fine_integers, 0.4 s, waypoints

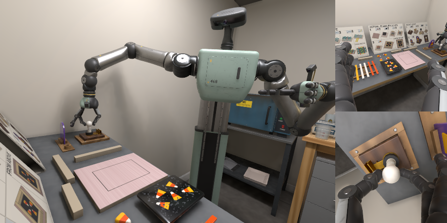R 238 -710 97, 1 0 -100, 53 -85 0, 26, tips 0 -22 144, 23 79 145, 0 21 146, -23 85 142. L 424 137 346, 47 -88 -7, -88 -47 -5, 126, tips 0 76 145, 23 -74 147, 0 -74 147, -23 -74 147. Base. Camera 1000 -162 338, -98 -14 -17, -16 98 8
23826,-71018,9692,30191,8590,137,2554,0,-2248,14435,2303,7887,14504,0,2076,14620,-2303,8543,14235,42399,13713,34601,16138,-10208,15475,12610,0,7575,14485,2303,-7408,14653,0,-7408,14653,-2303,-7408,14653,0,0,0

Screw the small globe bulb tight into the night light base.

23942,-71024,9585,30165,8647,168,2942,0,-2513,14459,2303,7879,14511,0,2296,14690,-2303,8433,14245,42452,13671,34589,16128,-10205,15484,12610,0,7576,14485,2303,-7410,14652,0,-7410,14652,-2303,-7410,14652,5,5,3
